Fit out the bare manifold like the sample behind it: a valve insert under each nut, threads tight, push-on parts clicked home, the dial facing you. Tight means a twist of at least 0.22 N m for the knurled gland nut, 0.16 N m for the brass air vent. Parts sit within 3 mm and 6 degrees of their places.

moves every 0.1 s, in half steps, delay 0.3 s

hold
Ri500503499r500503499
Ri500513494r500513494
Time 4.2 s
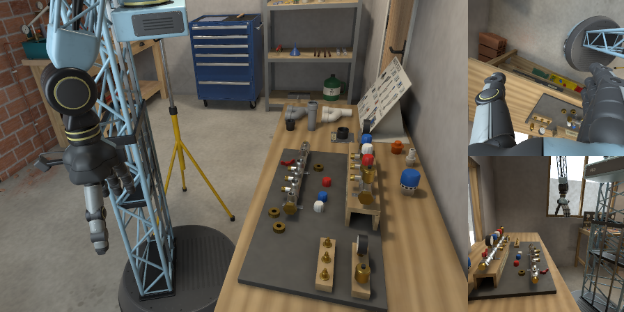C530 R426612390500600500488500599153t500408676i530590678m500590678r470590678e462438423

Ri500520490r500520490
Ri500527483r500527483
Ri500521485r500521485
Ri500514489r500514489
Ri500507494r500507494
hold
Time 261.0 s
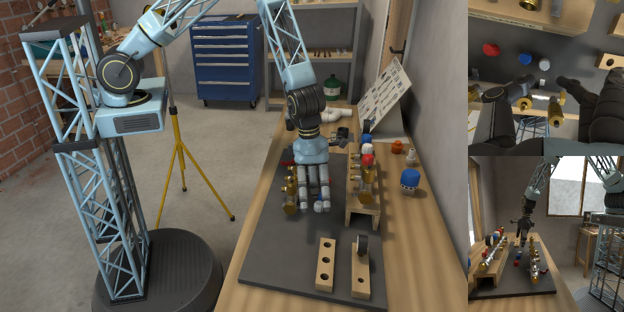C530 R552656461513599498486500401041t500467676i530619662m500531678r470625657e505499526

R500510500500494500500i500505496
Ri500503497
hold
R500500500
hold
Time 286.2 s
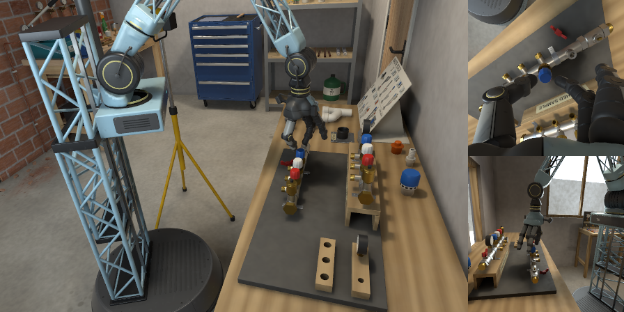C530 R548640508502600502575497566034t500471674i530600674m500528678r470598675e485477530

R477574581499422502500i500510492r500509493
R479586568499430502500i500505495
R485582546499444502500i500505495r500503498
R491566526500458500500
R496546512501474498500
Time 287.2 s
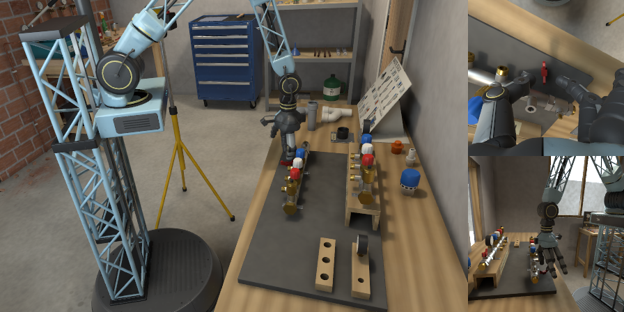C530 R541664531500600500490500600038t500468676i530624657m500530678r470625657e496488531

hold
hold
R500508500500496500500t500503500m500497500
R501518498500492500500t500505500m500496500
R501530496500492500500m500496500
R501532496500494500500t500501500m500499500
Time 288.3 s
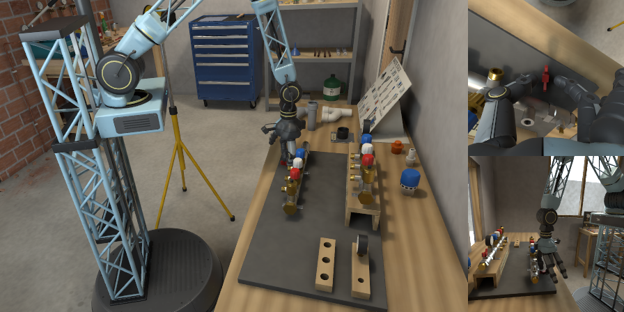C530 R541671530500600500483500599030t500473676i530624657m500526678r470624657e501494529

hold
Ri500502498
Rt500498501m500502500
Rt500500501i500502498m500499500
R500502500t500503501m500496501
R500500500t500504500m500496500e499498504
Rt500505500m500495500
Rt500505500m500494500
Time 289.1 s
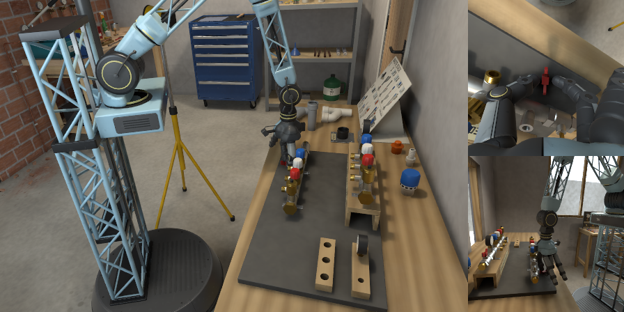C530 R541673530500600500483500599024t500475675i530623659m500522678r470625657e502495530

R500500500t500505500
Rt500505500m500495500
Rt500501500m500497499
Rt500504498i500501499m500492497r500497503
Rt500507497i500497503m500488495r500493506
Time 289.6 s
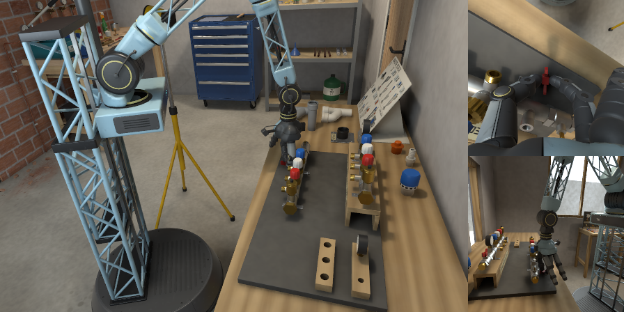C530 R541673530500600500483500599013t500480676i530622659m500516678r470625657e502495531

R500498500t500508496i500493506m500486494r500493506
R500484500t500509497i500491507m500486494r500492506
R500466500i500491507r500492506
R502438501500510500500i500493505r500492506
R502418501500524500500t500508497r500492505
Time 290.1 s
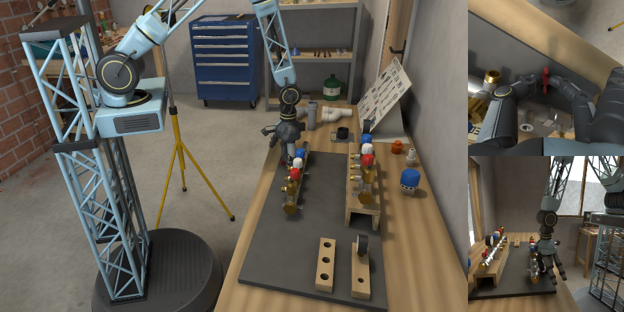C530 R541673530500600500483500599009t500482675i530619662m500514678r470619662e502495530

R511408508500558500500i500497502r500492505
R521412512500592500500i500497502r500493504e445452557
R535430523502608501500r500492504e461472573
R542446527502606501500
R546466528500604500500r500494503
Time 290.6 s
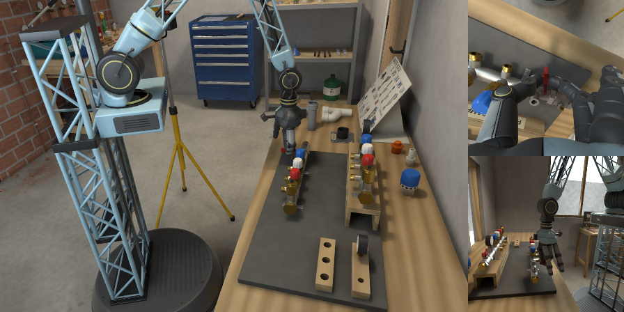C530 R542657531500600500502500600009t500482676i530609670m500514678r470607670e491483532

R548480529500604500500r500494503
R545496530500604500500
R542508527500604500500
R534516521500596497500e510540573
R523522516500582497500
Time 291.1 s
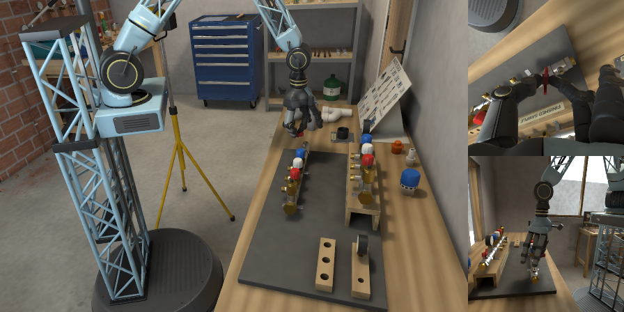C530 R552644537501600501582499557009t500482676i530607671m500514678r470597675e485481550

R511522508498562499500
R506518502500542500500
R503512500500524500500
R500506500501512498500
hold
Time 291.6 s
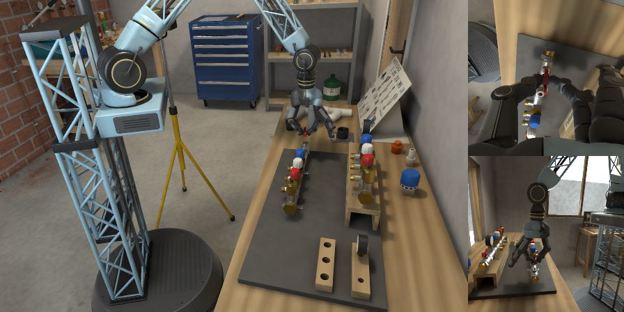C530 R560648542502600500599498483009t500482676i530607671m500514678r470595676e488490566

R498500499500502500500
R500500500
hold
hold
R498506499
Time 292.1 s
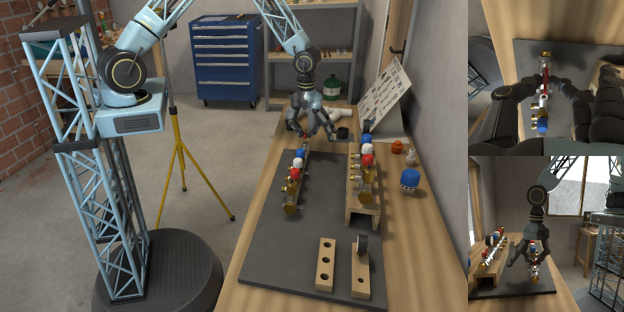C530 R560650542502600500596498471009t500482676i530607671m500514678r470595676e489492568

R500512500498502499500
R500518500
R499516502
R498516499501500498500
R498514499
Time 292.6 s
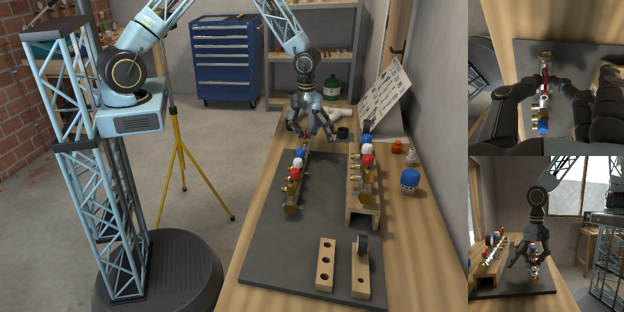C530 R560650542502600500596498471009t500482676i530607671m500514678r470595676e489493568

R500510500
hold
hold
hold
R498504499t500516493i500502498m500474487r500504498
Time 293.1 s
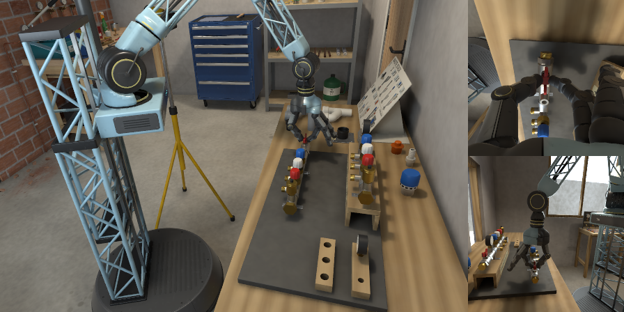C530 R560655542503600499595497470009t500482676i530607671m500514678r470595676e491494568

R500510500t500527486i500503498m500459475r500506497
R500512500t500533482i500500499m500452467r500503498
R500512500i500496502m500452467r500499500
R500514500i500495503r500497501
R500518500i500493504r500497501
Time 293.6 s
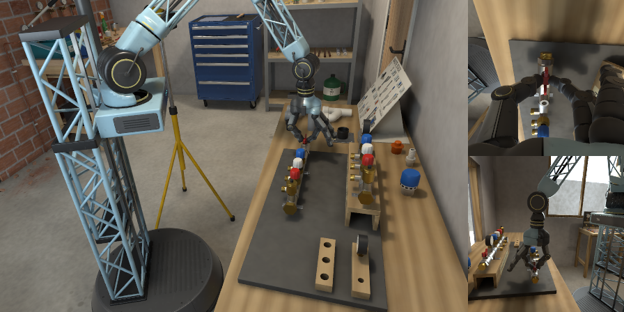C530 R560656542503600499595497470008t500483675i530608670m500514678r470598675e492495568

R500522500r500498501
R500524500
R500524500
Ri500498501r500499501
hold
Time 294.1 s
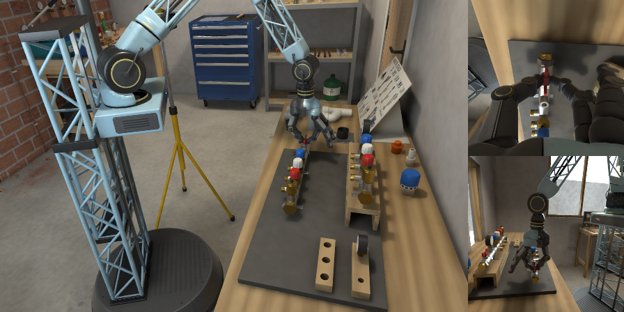C530 R560657542503600499595497470007t500484674i530601674m500513677r470596675e492496568

hold
R500514500
R500506500
R500498500
R500492500
hold
R500494500
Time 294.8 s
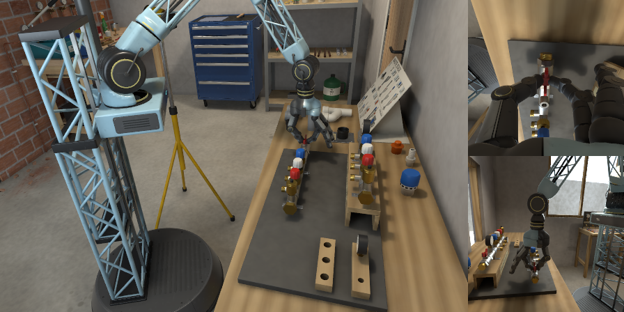C530 R560657542503600499595497470007t500484674i530598675m500513677r470595676e492496567

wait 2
R500498500t500517492m500473487
R500500500t500501500m500499500
Rt500499500m500501500
R498498499
R498486499t500500499m500500499e491496509
R498470499t500500499
R501444496t500496499i500502499m500504499r500502499
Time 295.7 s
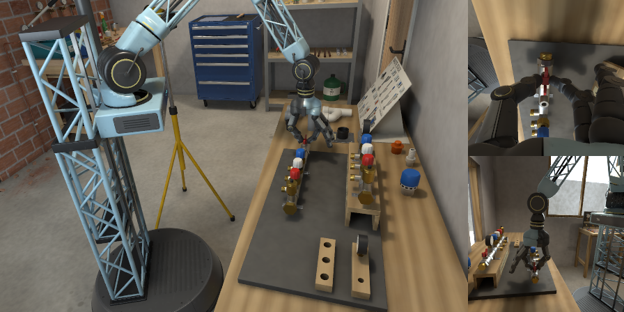C530 R560656542503600499595497470011t500481676i530598675m500515678r470595677e492495567

R502424487t500491500i500514492m500510500r500516492
R504412459t500488501i500520487m500513501r500522487
R505414430t500490501i500519487m500511501r500520487
R508424403i500512491r500514489
R510436389500500503500i500508494r500509492e499476450
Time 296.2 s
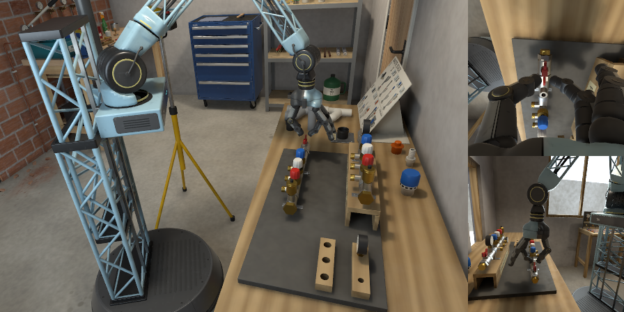C530 R560646541503600499595497470018t500478675i530602673m500519677r470599675e487489568

R513448382i500504496r500506495
R514458380i500503497r500504497
R512466376499500502500i500503497
R511470373i500503497
R511478373e526510440
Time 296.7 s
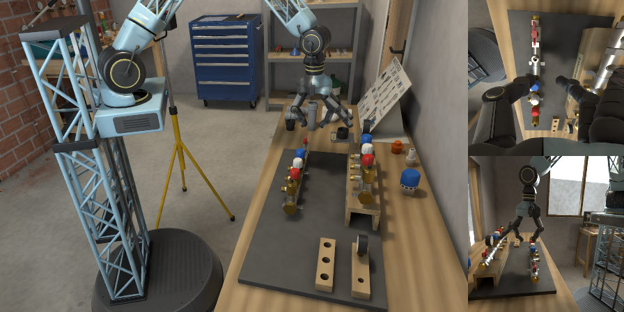C530 R562629521502600500595498470038t500468676i530622659m500530678r470621659e483481556

R513484372e528516439
R513488372i500503497e531520436
R514490370500500500500e531522432
R511496370i500503497e534528428
R513502372i500503497e535532427
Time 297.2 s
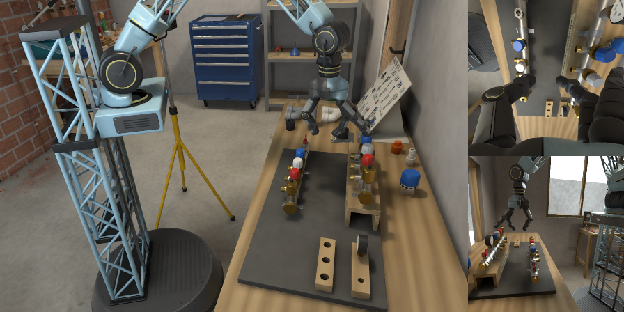C530 R565621486501600500595499470039t500468676i530620661m500530678r470625657e489482539

R513508372500500500500i500503497e534538424
R513516372i500507494
R511524373
R512530376i500508493
R510540379i500503497
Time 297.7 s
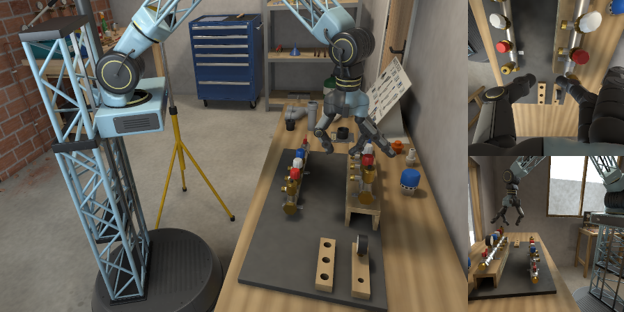C530 R568620456501600500595499470039t500468676i530618663m500530678r470625657e497489521

R509554384e534572421
R510572397500500500500e535580427
R509582415e529580432
R507582441
R504572466
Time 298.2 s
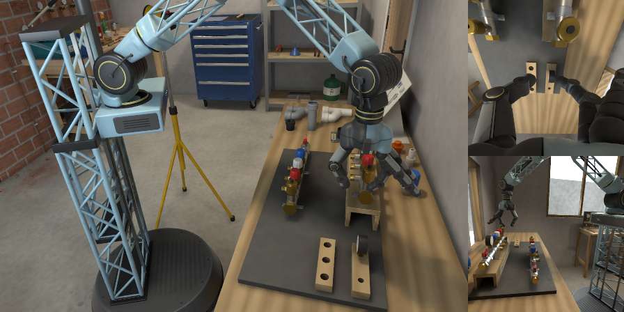C530 R571627424500600501595500470039t500468676i530625657m500530678r470625657e506504499

R504552488
R501534498
R500518500
R500510500
hold
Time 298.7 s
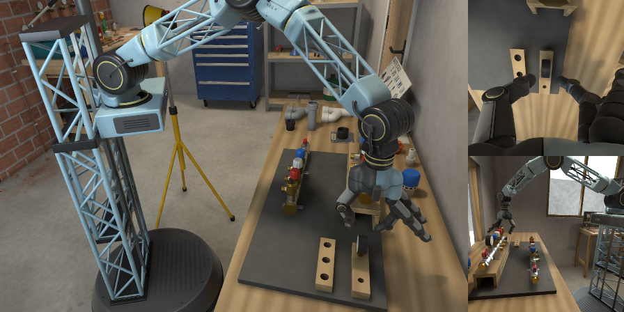C530 R572648407499600501595501470039t500468676i530625657m500530678r470625657e511521486

hold
hold
R499512502t500501500m500499500
R500526503
R500538503t500508498i500497503m500488497r500498501
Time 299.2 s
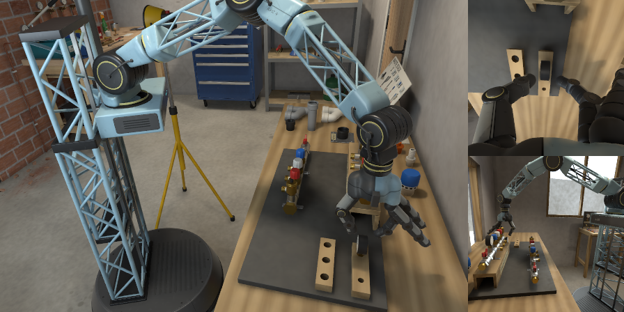C530 R572650407500600501595500470039t500468676i530625657m500530678r470625657e512522486

R502538501t500501500i500500501m500499500r500500499
R499536502498502499500t500502500m500497500r500501499
R499532502t500511497i500498502m500485495r500497503
R499520502t500500501i500501499m500501501r500501500
hold
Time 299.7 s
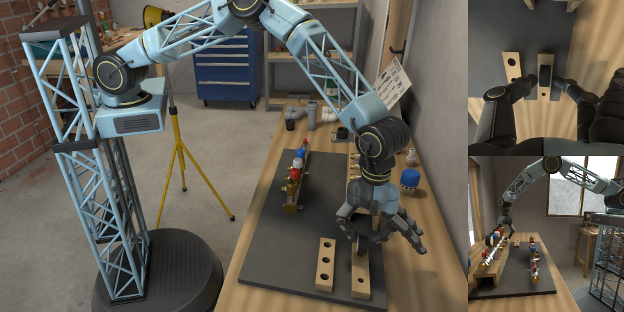C530 R573657408500600501595500470029t500472675i530624658m500524676r470623658e513525485

Rt500495502m500510503
Ri500502498m500505501
Rt500501500m500498500
R500500500t500505500m500495500
hold
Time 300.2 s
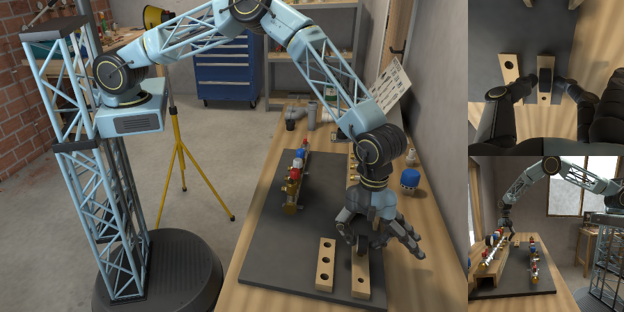C530 R572661408500600500595500469030t500472676i530623659m500525678r470624657e514528484

R500502500t500505500m500495500
Rt500505500m500495500
Rt500505500m500495500
Rt500501500m500499500
Rt500513495i500500499m500480492r500498502
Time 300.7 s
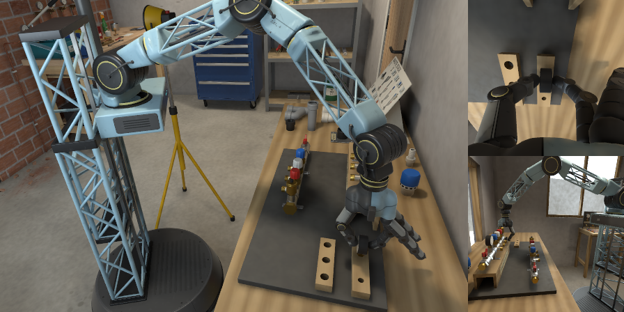C530 R572661408500600500595500469021t500477676i530622659m500521678r470624657e514528484

Rt500525488i500497503m500462479r500495505
Rt500534481i500494505m500451468r500492507
R500496500t500533482i500493505m500452469r500492506
R500484500i500492506r500492506
R500470500i500492506m500451469r500492506
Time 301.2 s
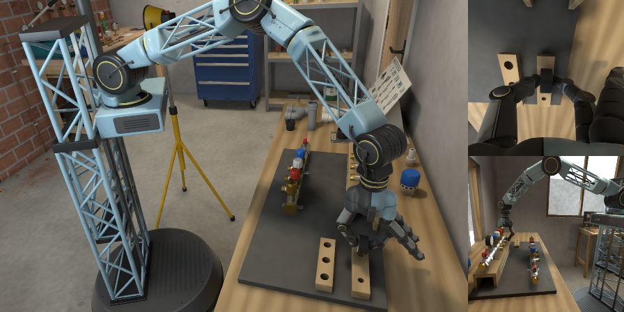C530 R572661408500600500595500469016t500479676i530619662m500518678r470623659e514528484

R499444502i500492505r500492505e494470515
R498422506i500496503r500492505
R498400520
R495388535i500498501r500494503
R491388557i500500499r500494503
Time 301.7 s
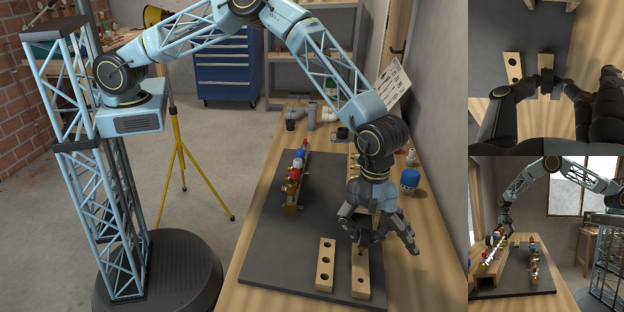C530 R572656408500600500595500469015t500481675i530609670m500518677r470610669e513524486

R487398577
R486414596i500505497r500495503e468422580
R484430606e466428586
R483448618500498500500e465434588
R482462622
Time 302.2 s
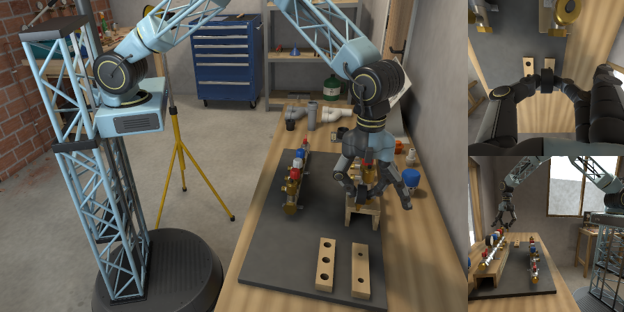C530 R571630419501600500595499469015t500481675i530602674m500518677r470601674e505504497

R481474627
R480484628
R480494628
R480500628500500500500e464468575
R481508627e465474573
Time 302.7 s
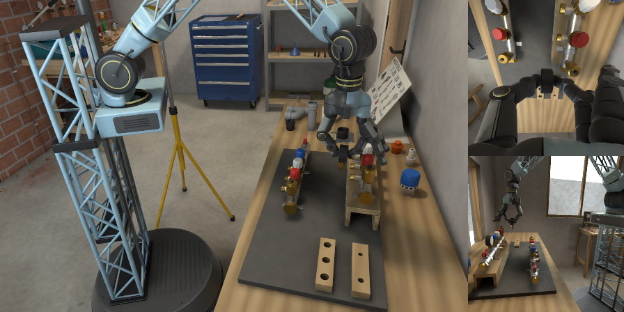C530 R566616451502600499595498470015t500481675i530608671m500518677r470597676e496487518

R480514628e469480568
R481522627e470484562
R483526625501500498500e473488562
R481534624
R480538621
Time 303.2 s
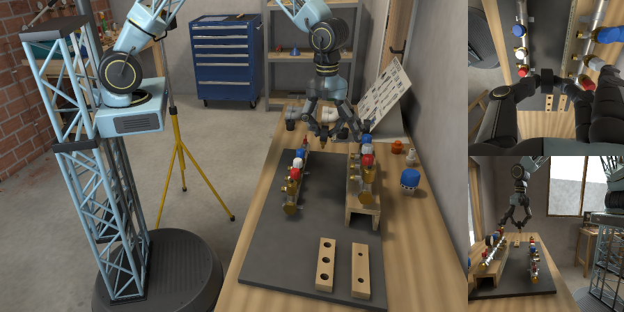C530 R561618483502600499595497470015t500481675i530608670m500518677r470597676e486479537

R482548615500498500500
R485554604
R487556584
R492550560
R495538535
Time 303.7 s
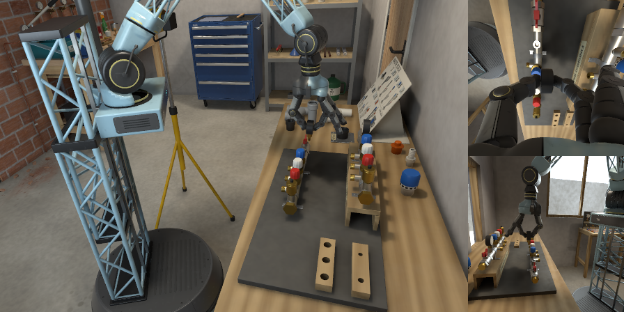C530 R557627511503600499595496470015t500481675i530608670m500518677r470597676e481478552

R496528517e511514513
R498516506
R500510500
R501504498
hold
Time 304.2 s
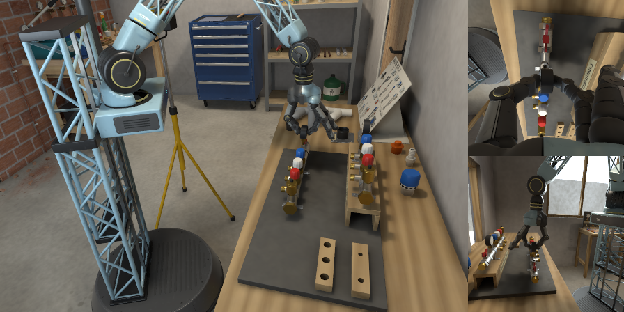C530 R555639525503600499596497471015t500481675i530608670m500518677r470597676e483482559

hold
R499506502500500497500
R497514500
R497518500500502497500
R500518500
R500518500
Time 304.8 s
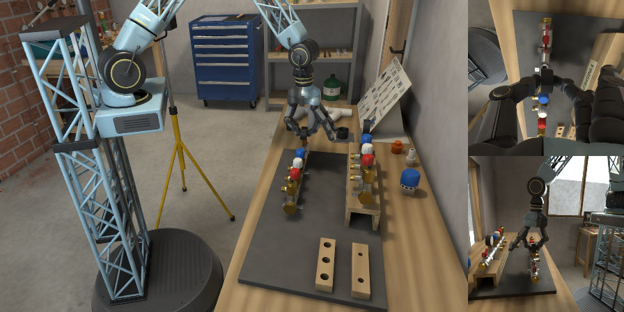C530 R555640526504600499596496471015t500481675i530608670m500518677r470597676e484483559

R500516500
R500510500
hold
hold
hold
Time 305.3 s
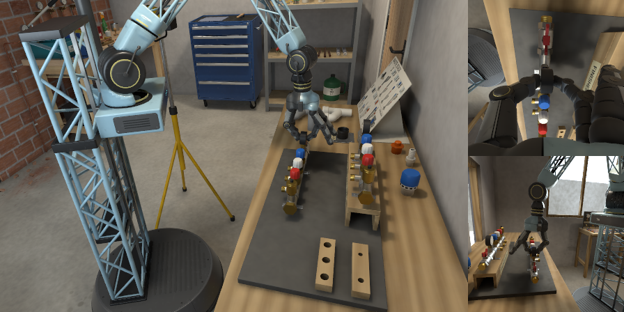C530 R554645526505600499595495470015t500481675i530608670m500518677r470597676e486485559

R500504500
R500508500
R500512500
R500512500
R500512500t500531484m500451468r500501499
R500510500
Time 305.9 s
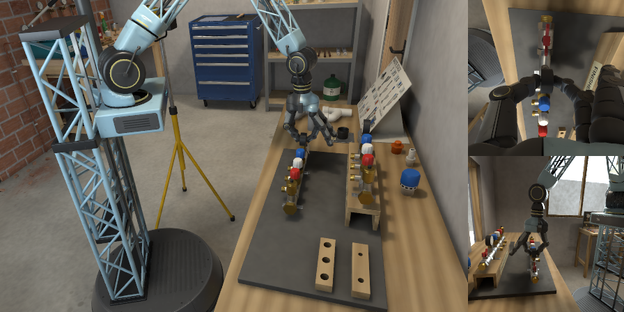C530 R554646526505600499595495470015t500481675i530608670m500518677r470597676e487486558

R500514500
R500520500r500498500
R500524500
R500524500t500532484m500452470r500498501
R500526500
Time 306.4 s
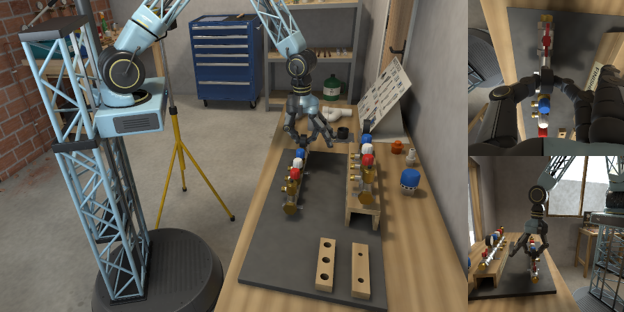C530 R555648526505600499595494470015t500481674i530608670m500518677r470598675e488487558

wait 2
R501516498
R501508498
R501500498
R501492498
R501492498
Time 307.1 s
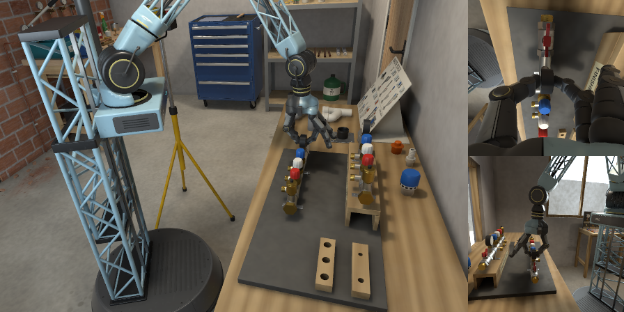C530 R554648526506600499595494470014t500481674i530608670m500518677r470595676e488487558

hold
hold
R500496500t500518493m500473488
R500498500t500500499m500499500
Rt500499500m500501500
R500498500
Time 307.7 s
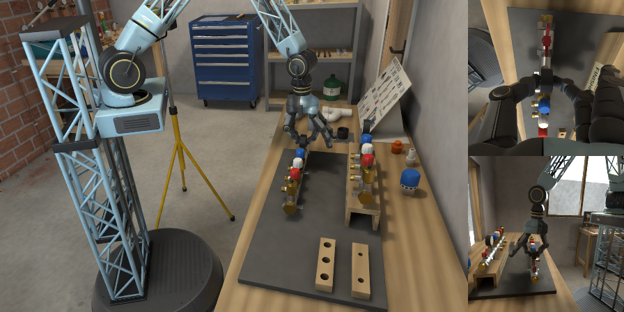C530 R554648526505600498595495470016t500480675i530608670m500518678r470595676e488486558

R500486500t500500499
R500470500m500500499
R498442499t500496500i500501499m500504500r500502499
R498418499t500490500i500508494m500510500r500515492e451460510
R490398503500500503500t500487501i500511492m500513500r500517491e436450511
R481390506501500506500t500487500i500510492m500513500r500516490e429448506
R475402507501500506500t500488500i500506495m500511500r500514490e434454503
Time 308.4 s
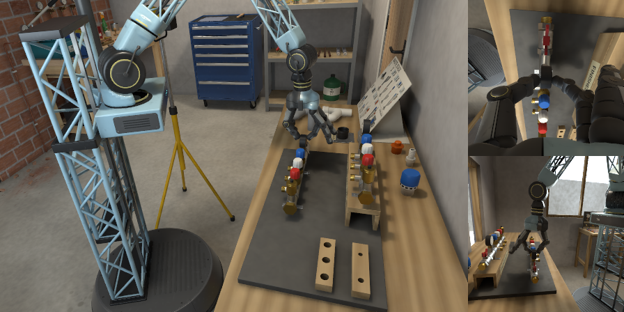C530 R554644526505600499595495470021t500477675i530608670m500521678r470595676e484483558

R474424506501500506500t500488500i500507494m500511500r500512490
R478452507501500506500t500490500i500508493m500509500r500509492
R484470506501500506500i500507494
R490484503r500503498
R494492501500500503500r500502499
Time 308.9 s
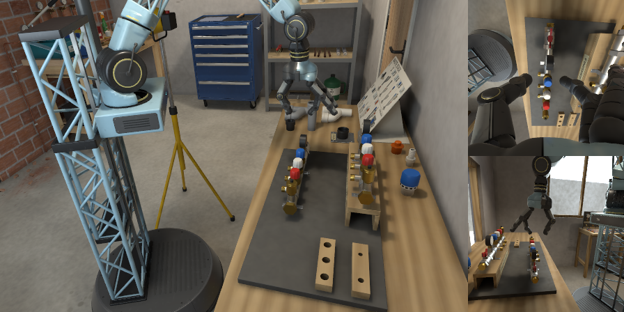C530 R550617527503600500595497470057t500459675i530618663m500539678r470619662e468471559

hold
hold
R500500500
hold
hold
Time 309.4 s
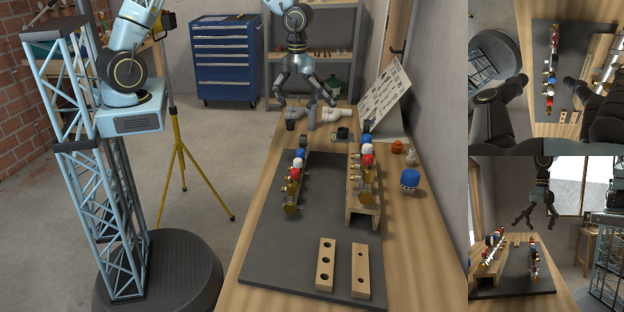C530 R547613528500600500595500470069t500453675i530624657m500545678r470625657e465468558

hold
hold
hold
hold
hold
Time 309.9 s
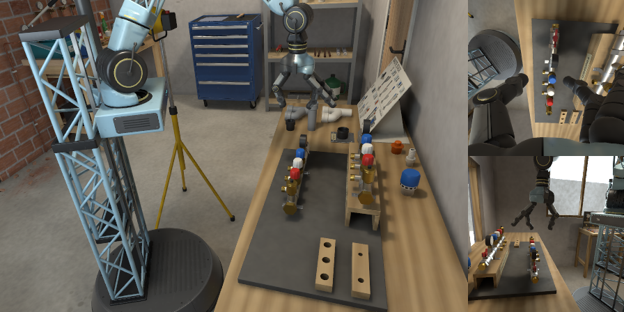C530 R547613528500600500595500470069t500453675i530624657m500545678r470625657e465469558

hold
hold
hold
hold
hold
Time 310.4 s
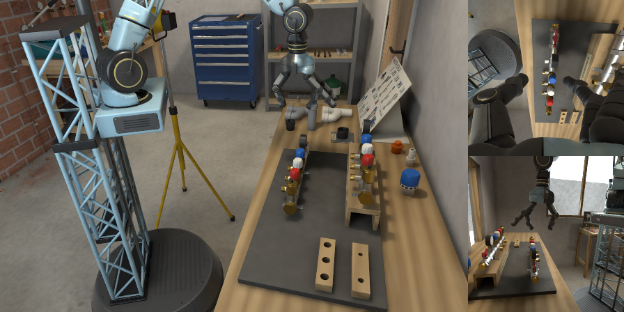C530 R547613528500600500595500470069t500453675i530624657m500545678r470625657e465469558

done
